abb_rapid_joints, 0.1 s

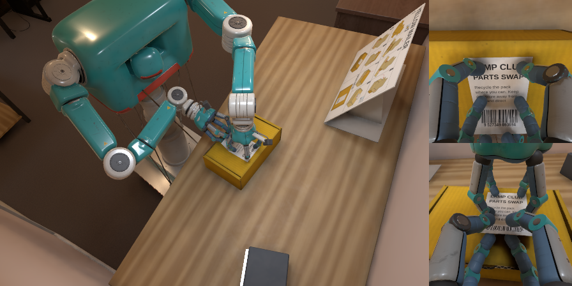R joints 56 23 -76 117 -13 -94 -139, 476 -18 105, 93 13 -34, -14 -72 -68, 21, tips 0 -18 123, 17 0 123, 0 17 123, -18 0 123. L joints 90 7 -69 44 -98 89 11, 547 -20 93, 1 0 -100, 73 -68 1, 55, tips 0 34 123, 33 0 123, 0 -34 124, -35 0 124. Torso joints 390. Base. Camera 890 -416 939, -43 34 -83, 75 66 -12
T_ROB_R: MoveAbsJ [56.4,23.4,-76.0,117.1,-13.4,-93.9,-138.9], vmax, fine, tool0;
T_ROB_R: g_MoveTo 21.1;
T_ROB_R: Set_thumb [0.0,-17.9,123.2];
T_ROB_R: Set_index [17.4,0.0,122.9];
T_ROB_R: Set_middle [0.0,16.6,122.8];
T_ROB_R: Set_ring [-18.1,0.0,123.1];
T_ROB_L: MoveAbsJ [89.6,6.9,-68.8,44.3,-97.9,88.7,10.9], vmax, fine, tool0;
T_ROB_L: g_MoveTo 54.6;
T_ROB_L: Set_thumb [0.0,33.6,123.3];
T_ROB_L: Set_index [32.6,0.0,122.8];
T_ROB_L: Set_middle [0.0,-34.4,123.9];
T_ROB_L: Set_ring [-34.7,0.0,123.9];
Set_torso [390.0];
Set_base [0.0,0.0,0.0];

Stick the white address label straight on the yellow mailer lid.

T_ROB_R: MoveAbsJ [56.2,23.7,-76.2,119.2,-13.6,-95.7,-139.1], vmax, fine, tool0;
T_ROB_R: g_MoveTo 22.9;
T_ROB_R: Set_thumb [0.0,-17.8,123.3];
T_ROB_R: Set_index [18.5,0.0,122.7];
T_ROB_R: Set_middle [0.0,18.1,123.1];
T_ROB_R: Set_ring [-17.8,0.0,123.1];
T_ROB_L: MoveAbsJ [89.4,6.8,-68.9,43.9,-97.9,88.6,10.6], vmax, fine, tool0;
T_ROB_L: g_MoveTo 55.8;
T_ROB_L: Set_thumb [0.0,33.8,123.7];
T_ROB_L: Set_index [35.0,0.0,123.5];
T_ROB_L: Set_middle [0.0,-34.7,123.5];
T_ROB_L: Set_ring [-33.6,0.0,123.8];
Set_base [0.1,0.0,0.0];
